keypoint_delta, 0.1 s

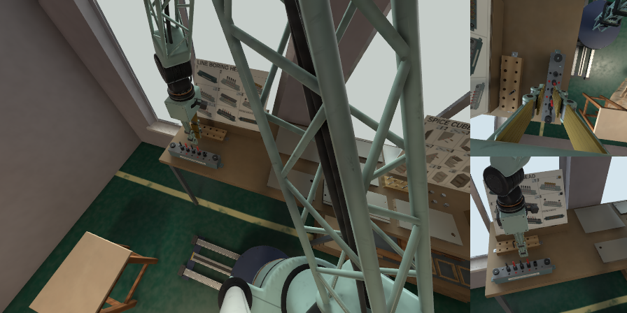R -187 615 509, -1 100 0, -32 0 -95, 25. Base. Camera 782, 0 84 55, 100 0 0

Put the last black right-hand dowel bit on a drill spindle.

R497517548500500500500500500 B500500500
